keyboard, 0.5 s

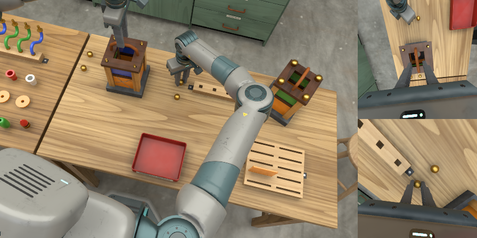R 88 1039 632, 0 100 0, -90 0 -43, 24. L -136 783 638, 0 100 0, -19 0 -98, 37. Base. Camera 1053, 7 91 40, 100 -8 0

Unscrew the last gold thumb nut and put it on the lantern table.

R> f1 z16 L> a1 f33
